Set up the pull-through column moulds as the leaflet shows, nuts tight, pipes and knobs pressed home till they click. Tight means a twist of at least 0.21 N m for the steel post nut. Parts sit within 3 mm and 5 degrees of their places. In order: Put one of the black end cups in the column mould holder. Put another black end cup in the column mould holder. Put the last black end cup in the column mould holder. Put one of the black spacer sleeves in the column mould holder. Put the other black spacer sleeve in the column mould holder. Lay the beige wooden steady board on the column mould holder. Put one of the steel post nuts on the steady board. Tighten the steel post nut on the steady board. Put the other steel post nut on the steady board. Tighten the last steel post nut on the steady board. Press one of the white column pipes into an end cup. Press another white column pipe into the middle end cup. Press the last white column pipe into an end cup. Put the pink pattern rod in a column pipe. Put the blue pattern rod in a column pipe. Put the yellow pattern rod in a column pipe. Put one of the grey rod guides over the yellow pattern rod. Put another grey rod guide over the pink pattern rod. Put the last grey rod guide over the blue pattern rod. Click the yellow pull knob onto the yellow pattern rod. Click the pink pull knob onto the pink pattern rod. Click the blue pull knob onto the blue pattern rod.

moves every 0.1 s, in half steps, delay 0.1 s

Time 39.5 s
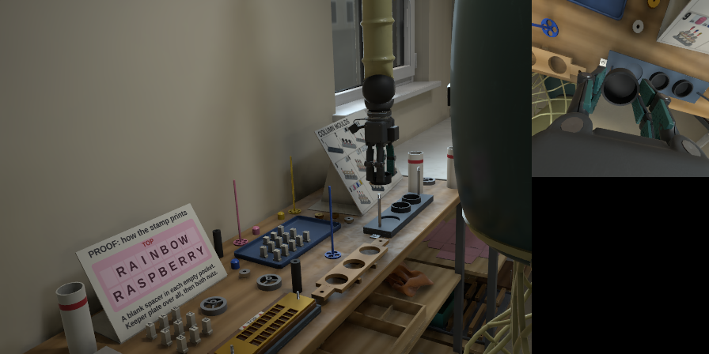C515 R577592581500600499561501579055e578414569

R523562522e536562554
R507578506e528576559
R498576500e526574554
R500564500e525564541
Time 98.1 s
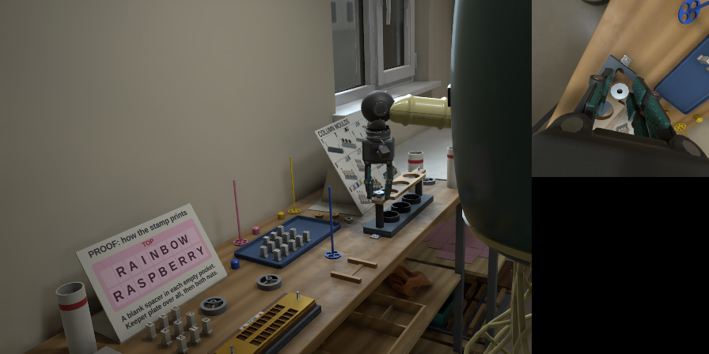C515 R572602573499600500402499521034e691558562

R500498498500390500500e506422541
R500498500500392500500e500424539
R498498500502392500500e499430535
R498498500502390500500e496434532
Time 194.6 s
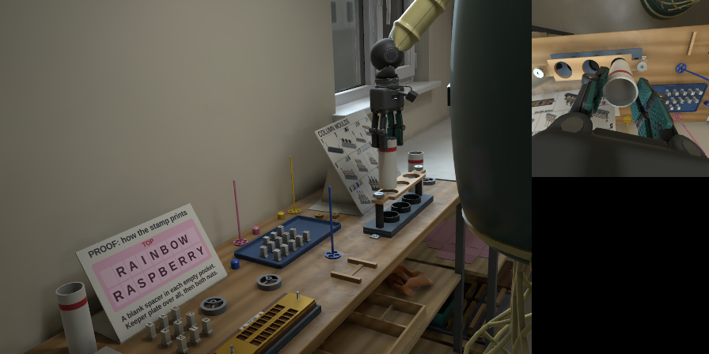C515 R581570585499600500415499447047e665426577

hold
hold
hold
hold
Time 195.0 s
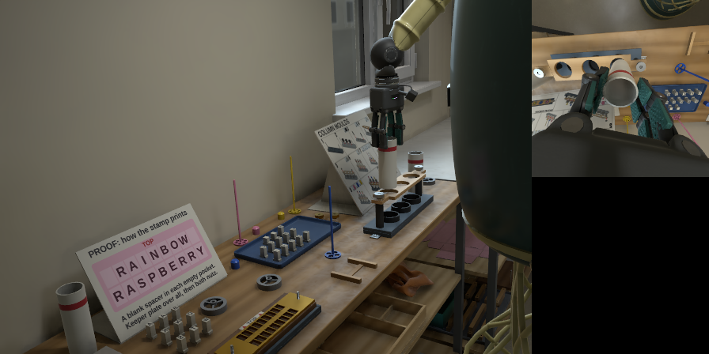C515 R581570585500600500415500447047e665426577

R500498500
hold
hold
R500498498
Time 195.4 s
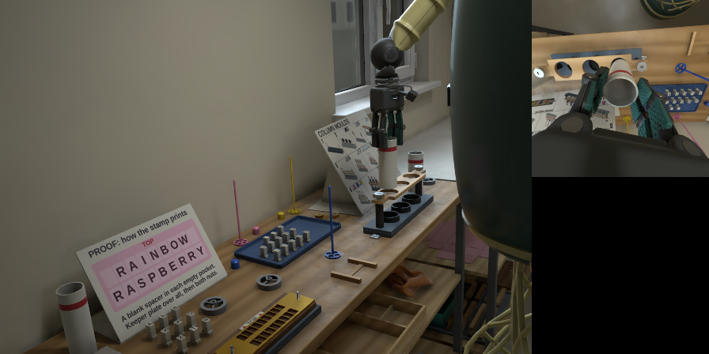C515 R581570585500600500415500447047e665426577

hold
hold
hold
hold
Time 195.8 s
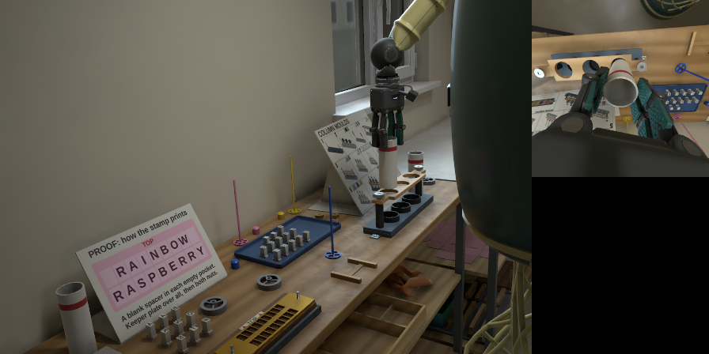C515 R581570585500600500415500447047e666426577

hold
hold
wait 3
R499496496
hold
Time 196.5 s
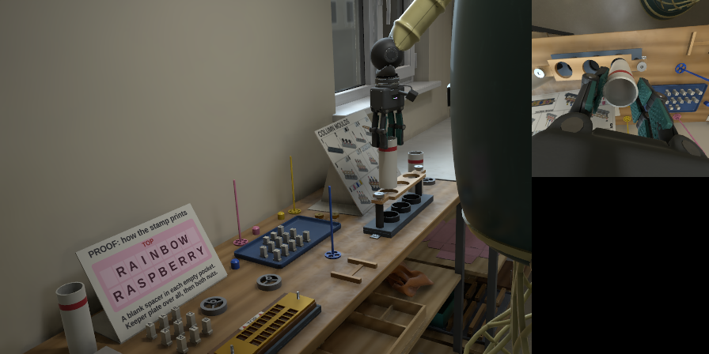C515 R581570585500600500415500447047e666426577

hold
hold
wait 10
R501514502500500498500
R502526507e504532517
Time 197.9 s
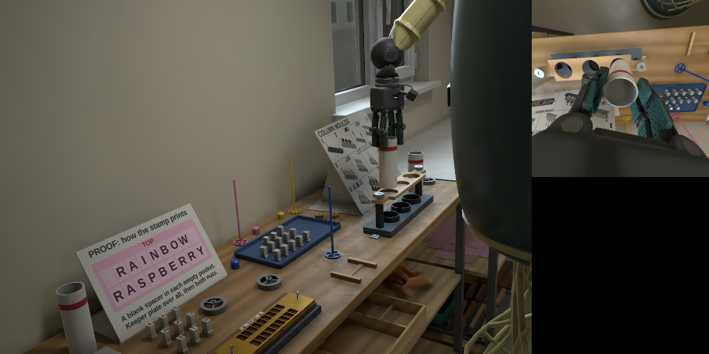C515 R581570585500600500415500447047e666426577

R502522507e515536514
R501510502e518530509
R500510498e520532509
R499520496e515540514
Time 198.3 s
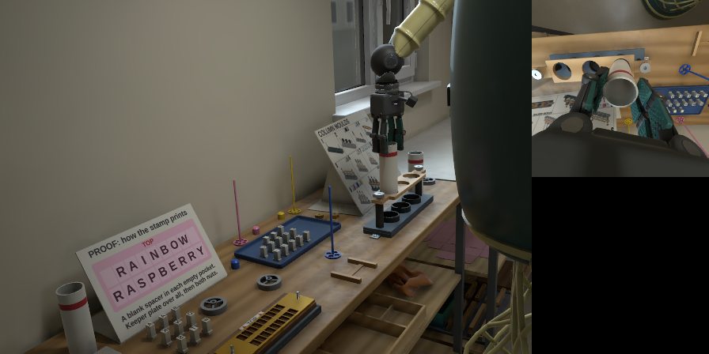C515 R582574586500600500415500447047e668432580

R499540496e517560521
R502562500e524582527
R504578507e528602530
R503582505e526604527
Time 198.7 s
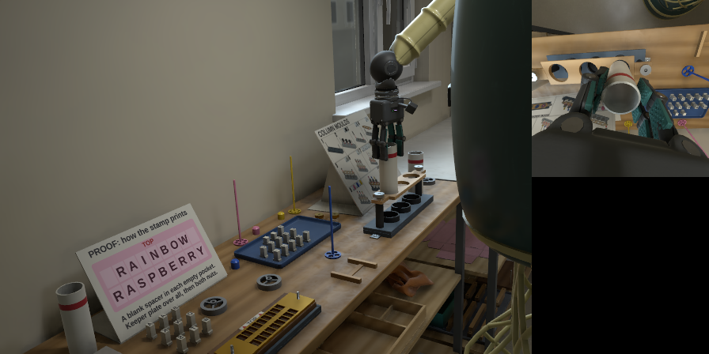C515 R581579585501600501415502447048e672442583

R500502502500500498500
R499498498502500499500
hold
hold
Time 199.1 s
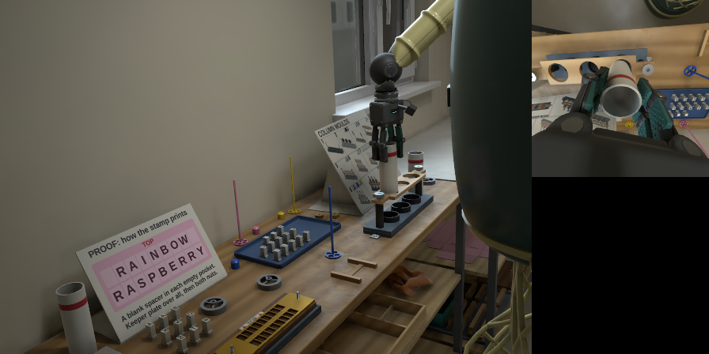C515 R581579586501600501415502447047e673444583

hold
R501492502
R500486500e514504495
R499482496e520512495
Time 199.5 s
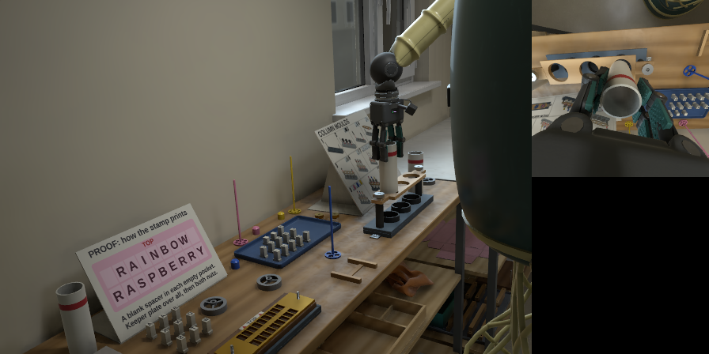C515 R582578587501600501415501447047e673443583

R500486492e517512496
Re509506498
R499498498
hold
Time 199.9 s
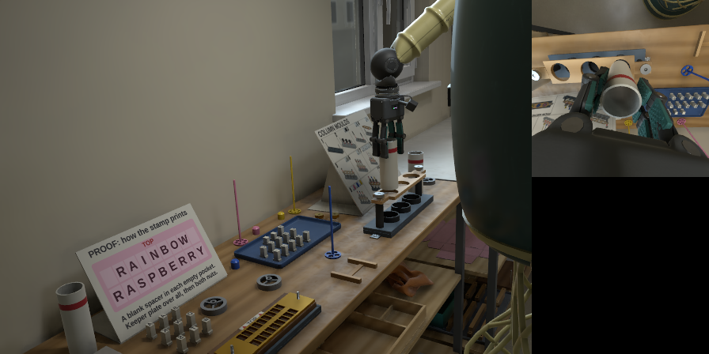C515 R582576586501600501416501447047e677445582

hold
R500498498
hold
hold
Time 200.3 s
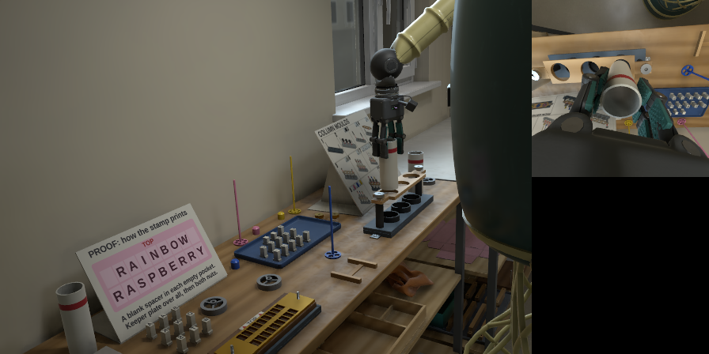C515 R582576586501600501416501447047e677445582

hold
R502502500497500503500e509506498
R502506499497500505500e517510496
R502504499497500505500
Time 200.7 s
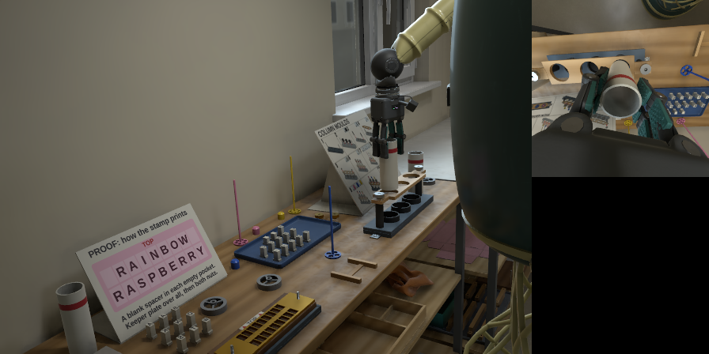C515 R582577586499600500415499447047e677446582

hold
hold
R499500498
hold
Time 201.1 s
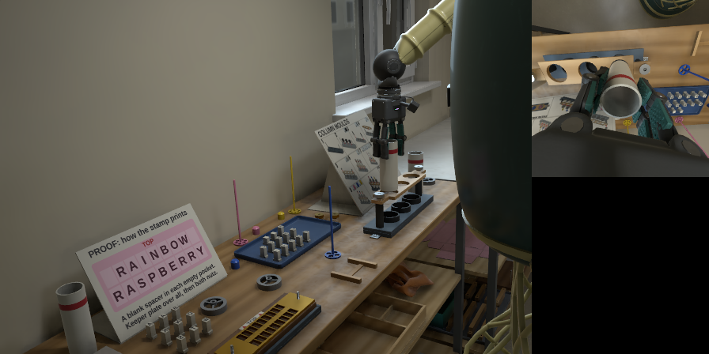C515 R582577586498600499415497447047e679446582

hold
hold
hold
R500502500e501514502
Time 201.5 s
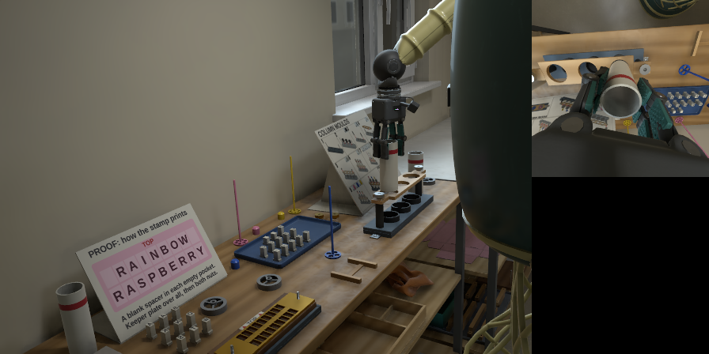C515 R582577586498600499415497447047e679447582

R500508500e509522504
R500516500e509528506
R500522500e506532508
R500534498e510546511
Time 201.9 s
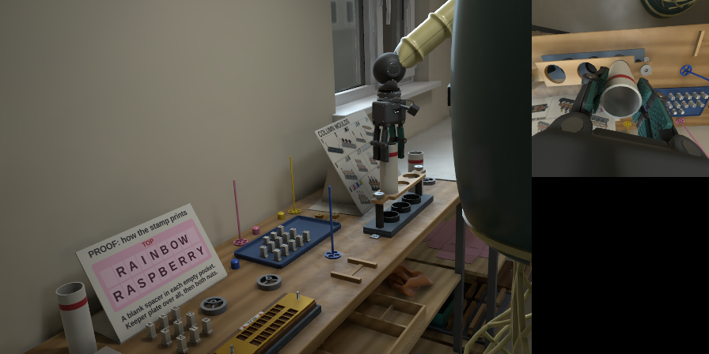C515 R582580586498600499416497447047e680450582

R499544498e507556514
R500552498e498552516
R500554500e492542516
R498546500e486532515
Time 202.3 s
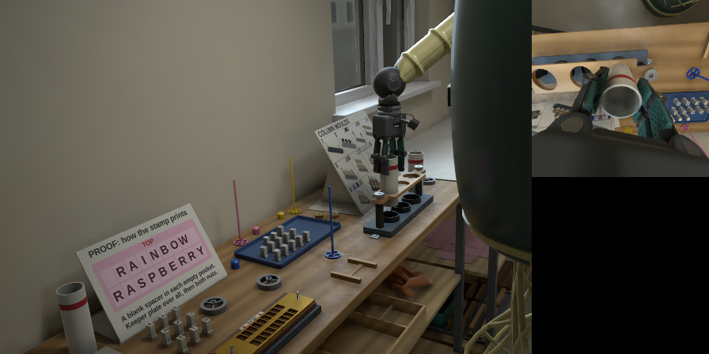C515 R582589586498600498415497447047e681461585

R499538498e489526512
R500534498e494524509
R501532496e492522508
R499534498e489524510
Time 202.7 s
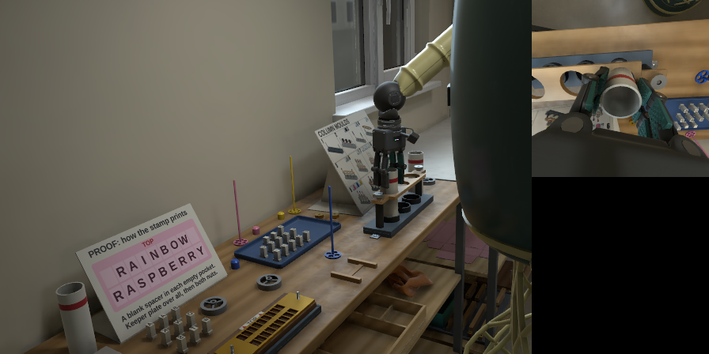C515 R582598586498600499415497447047e679467588

R498532500
R500522498
R500522498
R500518500
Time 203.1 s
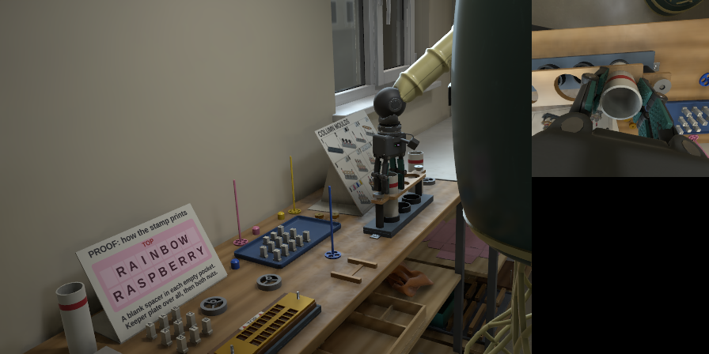C515 R582602586498600499416498447047e678470589

hold
R500514500
R500502500
R500490500
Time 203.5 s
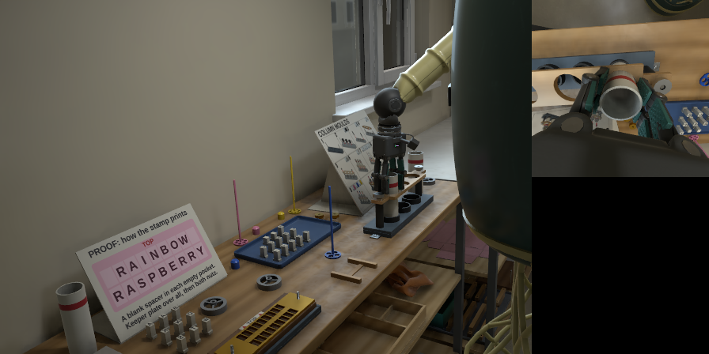C515 R582602586498600499416498447047e678471589

R500488500
R499490498
hold
hold
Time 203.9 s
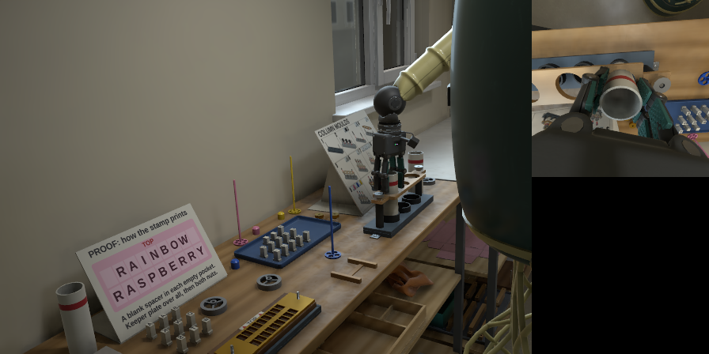C515 R582601586498600499416497447047e678470589

hold
hold
hold
R500502500
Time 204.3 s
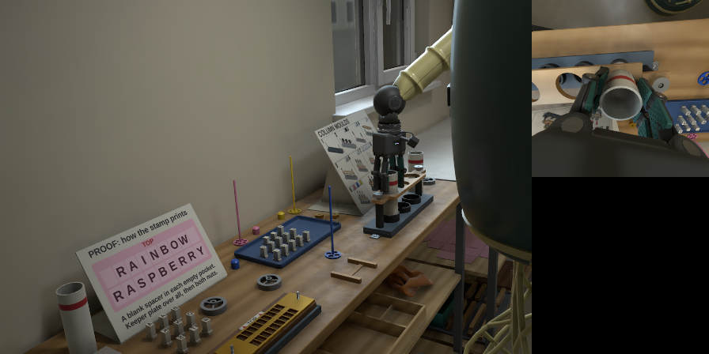C515 R582601586498600499415498447047e678470589

R500506500
R500506500
R499504498500500500512
hold
